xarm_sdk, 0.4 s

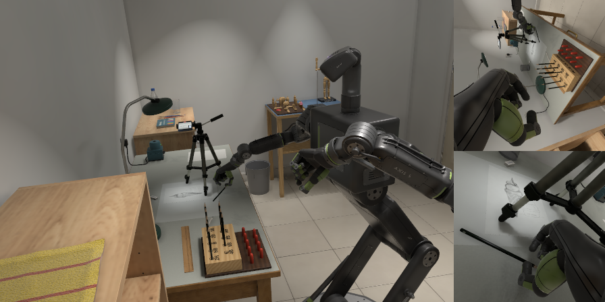R 330 -607 23, 14 8 -99, 74 -67 5, 10, tips 18 29 107, 17 64 108, 7 44 74, -10 40 66, -21 39 60. L 372 261 402, 65 -18 -74, 28 96 2, 10, tips 18 -29 106, 18 -64 108, 7 -44 74, -10 -40 66, -21 -39 60. Base. Camera 788 1033 837, -27 -90 -34, -94 32 -8
right.set_servo_cartesian([329.9, -606.8, 23.2, 176.9, -8.9, 48.7])
right.set_gripper_position(85)
right.move_thumb(17.9, 29.5, 106.6)
right.move_index(17.5, 64.3, 108.4)
right.move_middle(6.7, 43.9, 73.8)
right.move_ring(-9.6, 39.9, 65.8)
right.move_little(-21.4, 38.9, 59.7)
left.set_servo_cartesian([371.6, 260.9, 402.0, 178.6, 42.5, 162.7])
left.set_gripper_position(84)
left.move_thumb(17.7, -29.5, 106.4)
left.move_index(17.9, -64.2, 107.5)
left.move_middle(6.5, -43.8, 74.1)
left.move_ring(-9.7, -40.1, 66.0)
left.move_little(-21.0, -38.7, 59.6)
base.move(0.0, 0.0, 0.0)

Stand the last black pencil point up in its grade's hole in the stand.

right.set_servo_cartesian([329.9, -608.5, 18.4, 176.9, -8.9, 48.7])
right.set_gripper_position(88)
right.move_thumb(17.9, 29.1, 106.6)
right.move_index(17.3, 64.1, 108.3)
right.move_middle(6.6, 44.0, 73.9)
right.move_ring(-9.6, 39.8, 65.8)
right.move_little(-20.7, 39.5, 59.1)
left.set_servo_cartesian([371.5, 261.0, 402.0, 178.8, 42.4, 162.8])
left.set_gripper_position(87)
left.move_thumb(17.7, -29.2, 106.3)
left.move_index(17.9, -64.1, 107.5)
left.move_middle(6.5, -43.3, 73.7)
left.move_ring(-9.8, -40.1, 66.1)
left.move_little(-20.7, -38.7, 59.6)
